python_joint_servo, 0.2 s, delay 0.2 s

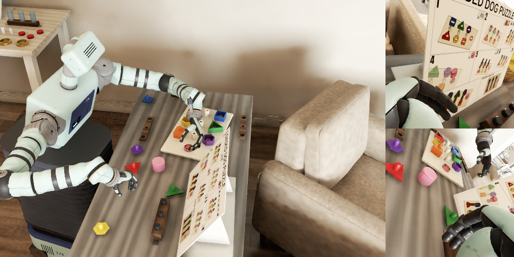R joints 44 97 -17 113 137 -70 -12, 492 -302 128, 1 1 -100, 49 87 1, 30, tips 13 19 104, 18 61 105, 3 62 105. L joints 82 43 -42 84 113 -66 89, 626 -16 158, -37 -86 -36, -88 19 44, 33, tips 12 -17 105, 18 -62 106, 3 -62 105. Torso joints 110. Base. Camera 1057 -1238 1260, -25 74 -62, 95 32 1
right.servo_j([0.761, 1.700, -0.295, 1.978, 2.397, -1.225, -0.215])
right.gripper.move(0.030)
right.move_thumb(0.013, 0.019, 0.104)
right.move_index(0.018, 0.061, 0.105)
right.move_middle(0.003, 0.062, 0.105)
left.servo_j([1.425, 0.757, -0.729, 1.461, 1.976, -1.150, 1.556])
left.gripper.move(0.033)
left.move_thumb(0.012, -0.017, 0.105)
left.move_index(0.018, -0.062, 0.106)
left.move_middle(0.003, -0.062, 0.105)
torso.move(0.110)
base.move(0.000, 0.000, 0.000)

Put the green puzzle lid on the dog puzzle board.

right.servo_j([0.603, 1.817, -0.215, 1.979, 2.496, -1.146, -0.346])
right.gripper.move(0.032)
right.move_thumb(0.013, 0.018, 0.104)
right.move_index(0.018, 0.060, 0.105)
right.move_middle(0.003, 0.061, 0.105)
left.servo_j([1.597, 0.634, -0.893, 1.414, 1.754, -1.261, 1.511])
left.gripper.move(0.032)
left.move_thumb(0.013, -0.017, 0.105)
left.move_middle(0.003, -0.061, 0.105)
